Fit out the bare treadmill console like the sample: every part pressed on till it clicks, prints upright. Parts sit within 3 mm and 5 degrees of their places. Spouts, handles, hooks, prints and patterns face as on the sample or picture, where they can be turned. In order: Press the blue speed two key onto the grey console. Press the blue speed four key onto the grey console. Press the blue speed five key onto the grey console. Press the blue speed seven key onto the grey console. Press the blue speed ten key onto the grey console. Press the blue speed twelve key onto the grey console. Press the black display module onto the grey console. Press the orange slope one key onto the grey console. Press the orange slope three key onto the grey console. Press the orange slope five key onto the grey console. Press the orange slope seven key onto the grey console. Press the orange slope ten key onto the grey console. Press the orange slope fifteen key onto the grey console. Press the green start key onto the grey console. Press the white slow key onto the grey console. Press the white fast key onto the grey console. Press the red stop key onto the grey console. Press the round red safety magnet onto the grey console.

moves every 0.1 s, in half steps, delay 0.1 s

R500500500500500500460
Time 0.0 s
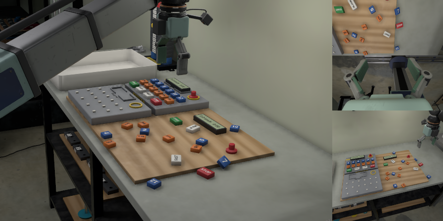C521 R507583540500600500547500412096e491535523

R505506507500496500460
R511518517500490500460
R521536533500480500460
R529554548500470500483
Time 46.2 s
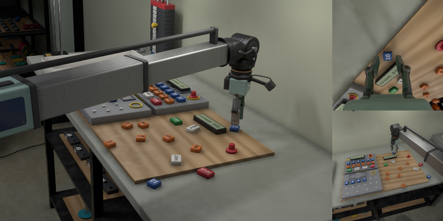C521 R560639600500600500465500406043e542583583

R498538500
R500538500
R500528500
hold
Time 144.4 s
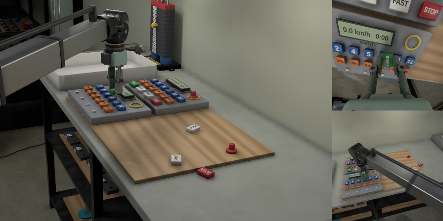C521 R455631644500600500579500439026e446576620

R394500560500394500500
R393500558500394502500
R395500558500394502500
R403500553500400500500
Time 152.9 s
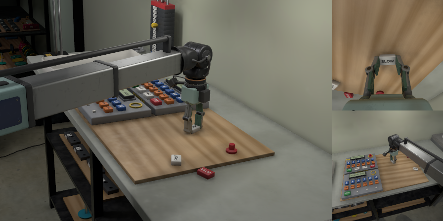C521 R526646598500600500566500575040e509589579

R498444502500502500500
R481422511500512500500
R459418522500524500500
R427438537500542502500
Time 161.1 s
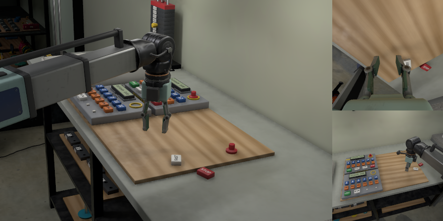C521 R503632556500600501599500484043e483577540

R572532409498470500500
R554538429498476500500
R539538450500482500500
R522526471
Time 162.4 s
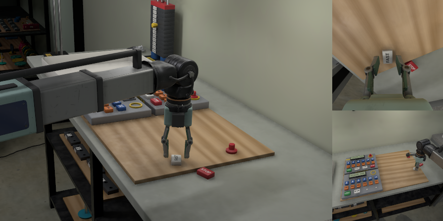C521 R512644543500600500600500499043e493587528

R500516500500500500460
R500506500500500500460
R500502500500500500460
hold
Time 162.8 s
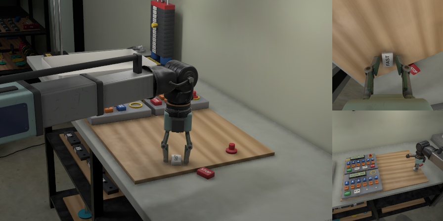C521 R512646543500600500600500499030e493589528

R500500500500500500470
hold
R500496500
R500472500
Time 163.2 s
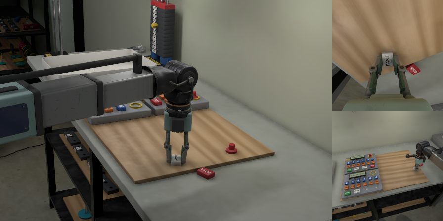C521 R512646543500600500600500499026e493589528

R499444504500502500500
R485422518500514500500
R467418539500532500500
R443438567500558500500
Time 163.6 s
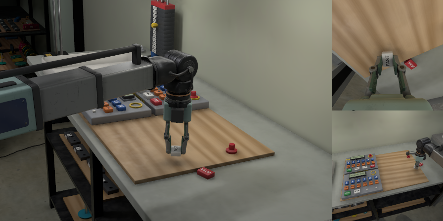C521 R510636545500600500600500492026e491580529

R424462590500578500500
R413482608500592500500
R406492615500600500500
R404498617500602500500
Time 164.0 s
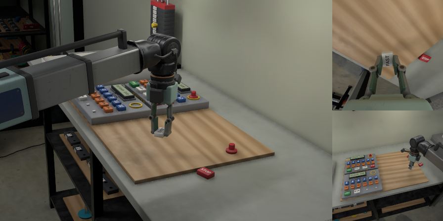C521 R496631563501600500583499444026e480576543

R404500617500602502500
R404500615500602502500
R404500615502602502500
R404500615502604500500
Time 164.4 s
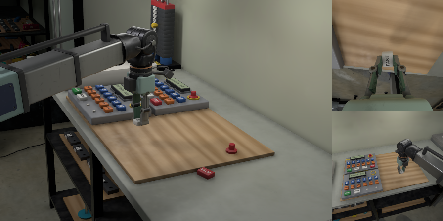C521 R482631579500600500547500412026e468576559

R404500617502604500500
R404500617500604500500
R404500617500602502500
R402500617500602502500
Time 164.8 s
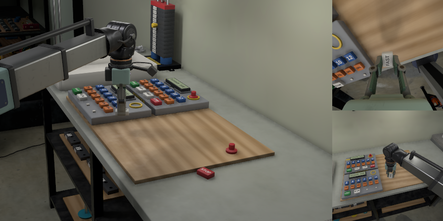C521 R467631597500600500493500400026e455576575

R402500617500602500500
R404500617500602500500
R406500615500602500500
R412500606502598500500
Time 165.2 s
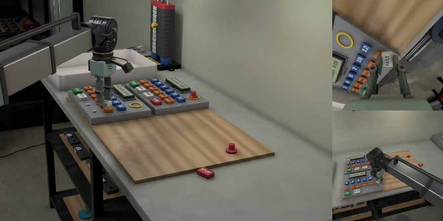C521 R452631615500600499442500419026e442576593

R421502594502590500500
R438508572502572500500
R457514551500554500500
R476514530500532502500
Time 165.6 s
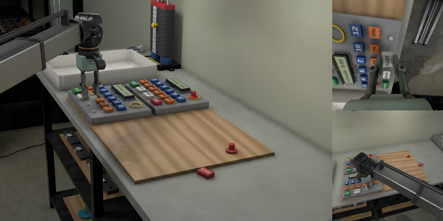C521 R440632628501600500412500453026e432577604

hold
hold
R500500500502502500500
R500500500
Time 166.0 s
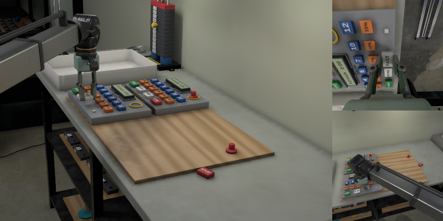C521 R439633630500600500410500456026e432578606

hold
R500502500
R500512500
R500524500
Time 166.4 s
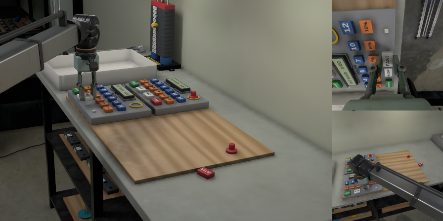C521 R439634630500600501410500457026e431578606

R500530500
R500528500
R500524500
R500522500
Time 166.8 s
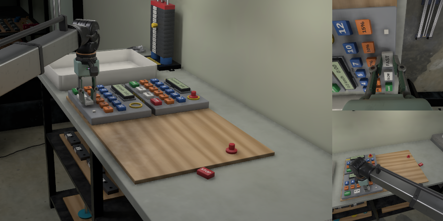C521 R439638630500600500410500457026e431582606

R500520500
R502522500
R500518500
R500520498
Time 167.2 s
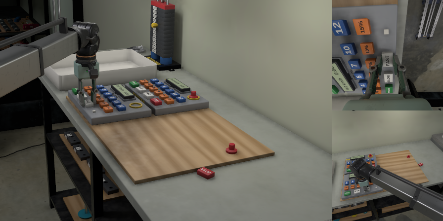C521 R439639630500600501410501457026e431583606

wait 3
R500510500
R500500500
R500498500
hold
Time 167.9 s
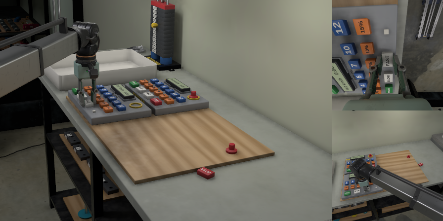C521 R439639630500600500410501457026e431583606

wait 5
R500500500
R500502500500502500510
R500502500500502500508
hold
hold
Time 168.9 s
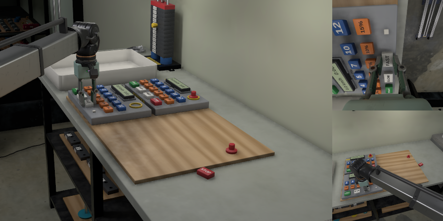C521 R439639630500600500410500457035e431583606

R500496500
R500472500
R504448497
R514450484500498500500
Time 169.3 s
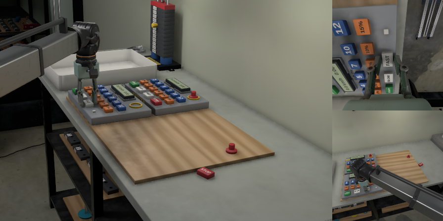C521 R439636630500600500410500457035e431580606

R531466465500496500503
R554488440498494500500
R573496421498492500500
R585500407500492500500
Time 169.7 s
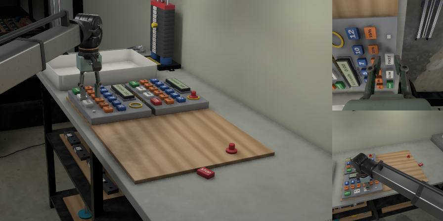C521 R444632624500600500411500455038e437577599

R590500400500492500500
R592500398500492500500
R592500400500490500500
R592500400500490500500
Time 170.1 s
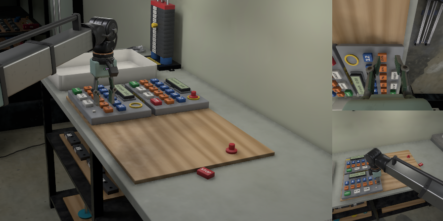C521 R459632609500600500413500451038e450577585

R592500400500490500500
R594500397500490498500
R594500397500490498500
R594500397500492498500
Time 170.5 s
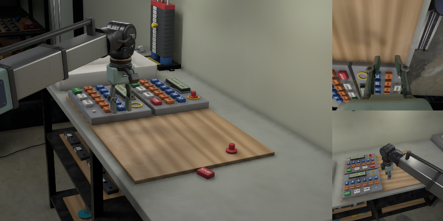C521 R474632593500600500415500447038e462577570

R592500400498492500500
R592500400498492500500
R592500400498490500500
R592500398500490500500
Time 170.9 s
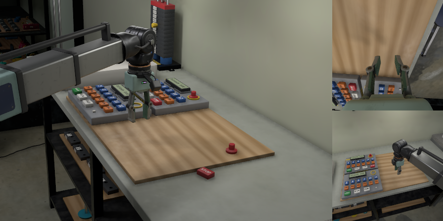C521 R490632576500600500418500442038e475577556

R592500398500490500500
R592500398500490500500
R592500398500492498500
R592500398500492498500
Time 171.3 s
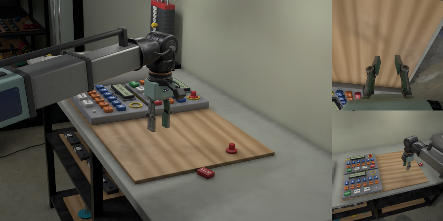C521 R505632560500600500422500438038e488577542

R594502399500492498500
R594514399500490500500
R592528400498490500500
R585540407498492500500
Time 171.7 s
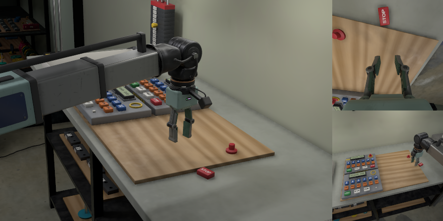C521 R518633546500600501424500435038e501578528

R575544416498492498500
R557544437500494498500
R540538454
R523526474
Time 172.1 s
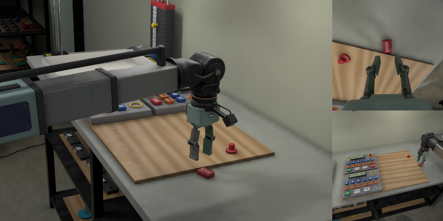C521 R530639533500600500427500431038e510584519

R512514486500498500500
hold
hold
hold
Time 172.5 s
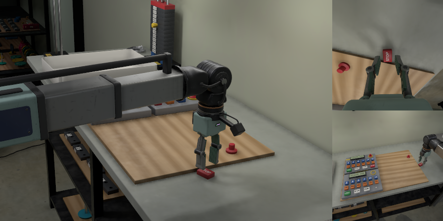C521 R532642531500600500428500431038e511586518

hold
R500514502
R498526502
R498538502
R500538500
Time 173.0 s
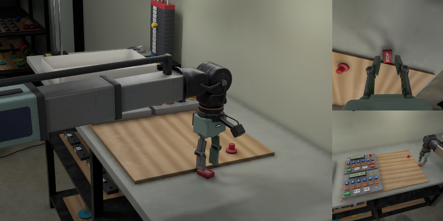C521 R532644531500600500428500431038e511588518

R500528500
hold
R500506500
R500502500
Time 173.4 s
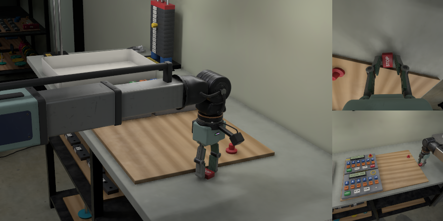C521 R532649531500600500428500431038e511591518

R500502500500502500462
R500500500
hold
R500500500500500500500
R500500500
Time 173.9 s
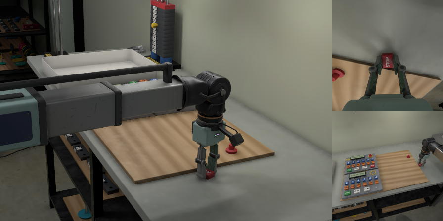C521 R532649531500600500427500431027e511591518

hold
R500484500
R500456500
R491432509
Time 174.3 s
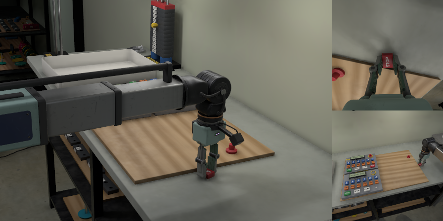C521 R532645531500600500428500431026e511590518

R477418524500502500500
R454422547500504500500
R429432569500508500500
R412452588500510500500
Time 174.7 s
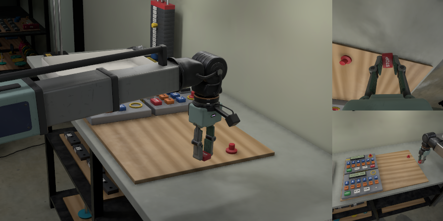C521 R527634537500600500426500432026e506579523

R401472597500510500500
R399488600500510500500
R397496600500510502500
R398498602500512502500
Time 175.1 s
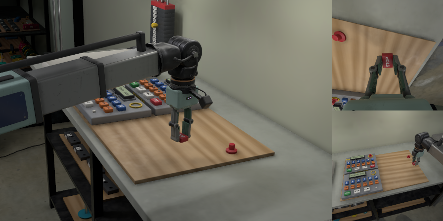C521 R511631552501600500423500437026e492576536

R398500602500512502500
R398500602500512500500
R398500602500510500500
R398500602502510500500
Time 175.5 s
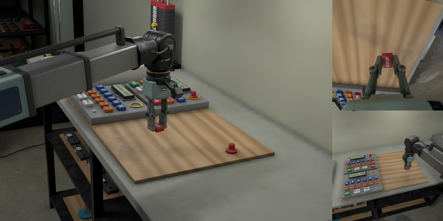C521 R494631568500600499419500442026e478576549

R398500602502510500500
R398500602502510502500
R398500602500510502500
R398500602500510502500
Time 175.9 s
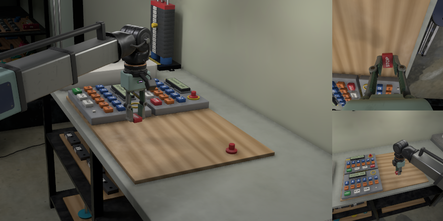C521 R476631586500600500415500447026e464576563

R397500600500512500500
R397500600500512500500
R397500600500512500500
R403500597500510500500
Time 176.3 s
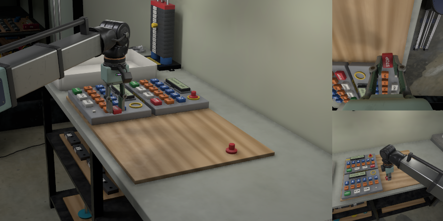C521 R460631601501600499412500452026e450576577

R410500588500510502500
R426504574
R445512555502506502500
R465514535502504500500
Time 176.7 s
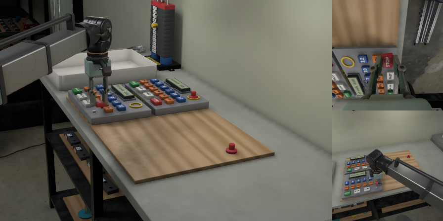C521 R449631612500600500410500456026e439576589

R481512519
hold
hold
hold
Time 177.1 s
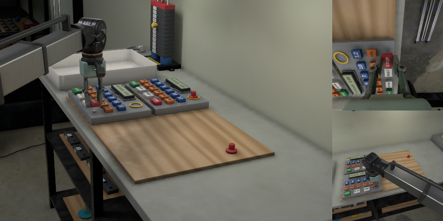C521 R447633614500600500410500457026e437578591

hold
R502512500
R502522500
R502528500
R500528500
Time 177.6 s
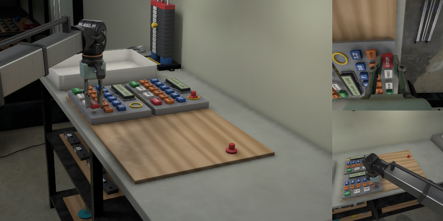C521 R447635614500600500410500457026e437580591

R500524500
R500522500
R500520500
R500518500
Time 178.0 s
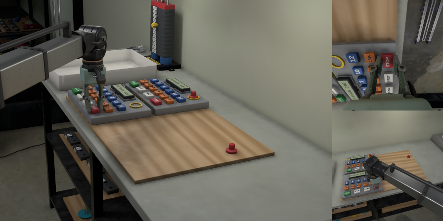C521 R447639614500600500410500457026e437583591

R500516500
R500518500
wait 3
R500508500
R500500500
R500498500
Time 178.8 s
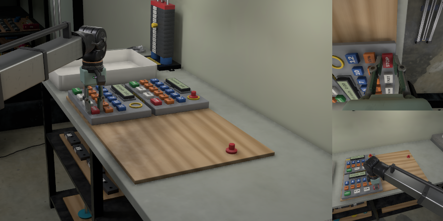C521 R447639614500600500410501457026e437583591

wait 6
R500500500
R500502500500500500510
R500502500500500500508
hold
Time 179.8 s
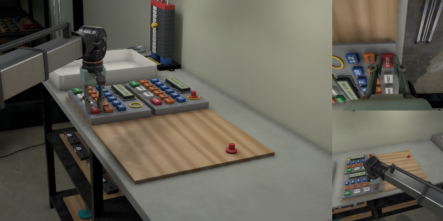C521 R447639614500600500410500457026e437583591

hold
R500496500
R500472500
R504448499
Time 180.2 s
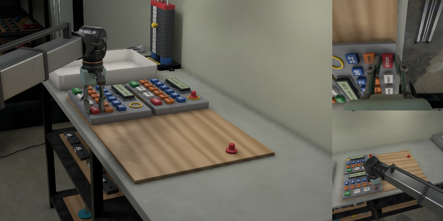C521 R447639614500600500410500457035e437582591

R519448491
R541466478
R573488461
R600498449
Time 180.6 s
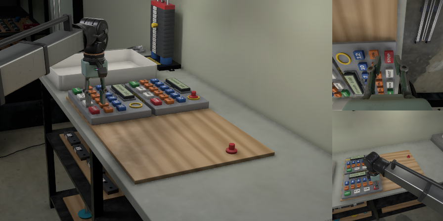C521 R450632612500600500410500457035e442577588

R617498440500498500500
R624500437
R626500437
R626500435
